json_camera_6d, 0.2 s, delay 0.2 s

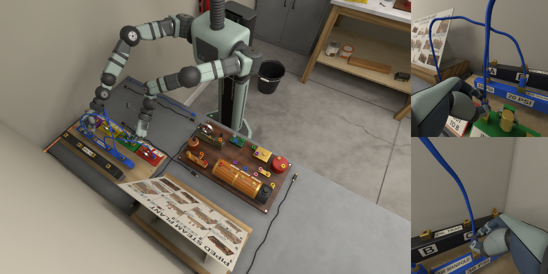R -554 -19 1051, 16 97 17, -98 17 -5, 2, tips 13 31 105, 13 52 105, 5 38 53, -9 36 47. L -362 13 1070, -66 57 48, -29 -79 54, 2, tips 13 -29 104, 13 -50 106, 5 -37 53, -9 -36 47. Base. Camera 994, -5 -51 -86
{"right": {"position": [-0.554, -0.019, 1.051], "rotation": [0.079, 0.156, -0.985, -0.984, 0.170, -0.052], "gripper": 0.002, "thumb": [0.013, 0.031, 0.105], "index": [0.013, 0.052, 0.105], "middle": [0.005, 0.038, 0.053], "ring": [-0.009, 0.036, 0.047]}, "left": {"position": [-0.362, 0.013, 1.070], "rotation": [-0.688, -0.217, -0.693, -0.292, -0.791, 0.538], "gripper": 0.002, "thumb": [0.013, -0.029, 0.104], "index": [0.013, -0.050, 0.106], "middle": [0.005, -0.037, 0.053], "ring": [-0.009, -0.036, 0.047]}, "base": [0.000, 0.000, 0.000]}

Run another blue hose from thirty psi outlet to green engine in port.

{"right": {"position": [-0.554, -0.018, 1.053], "rotation": [0.078, 0.157, -0.984, -0.984, 0.171, -0.051], "gripper": 0.000, "thumb": [0.013, 0.042, 0.101], "index": [0.015, 0.040, 0.101], "middle": [0.005, 0.038, 0.053], "ring": [-0.009, 0.036, 0.047]}, "left": {"position": [-0.362, 0.014, 1.071], "rotation": [-0.688, -0.216, -0.693, -0.293, -0.791, 0.537], "gripper": 0.000, "thumb": [0.014, -0.041, 0.100], "index": [0.015, -0.039, 0.102], "middle": [0.005, -0.037, 0.053], "ring": [-0.009, -0.036, 0.046]}, "base": [0.000, 0.000, 0.000]}
